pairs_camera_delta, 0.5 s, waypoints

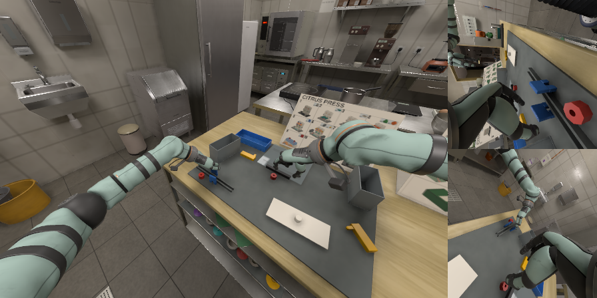R 193 70 466, 7 63 77, -84 -39 39, 29, tips 12 11 105, 13 68 106, 5 37 62. L -48 75 665, 31 24 92, -88 -29 37, 28, tips 12 -11 104, 13 -67 105, 5 -37 62. Base. Camera 548, -1 -78 -63

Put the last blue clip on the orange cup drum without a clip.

R: position x=+0 y=+0 z=+0 grip=-1 thumb thumb_x=+0 thumb_y=-1 thumb_z=+0 index index_x=+0 index_y=+0 index_z=+0 middle middle_x=+0 middle_y=+0 middle_z=+0 | L: position x=+0 y=+22 z=+17 rotation rx=+0.0 ry=+0.0 rz=+0.0 grip=-1 thumb thumb_x=+0 thumb_y=+0 thumb_z=+0 index index_x=+1 index_y=+0 index_z=+0 middle middle_x=+0 middle_y=+0 middle_z=+0 | base forward=+0 left=+0 turn_left=+0.0
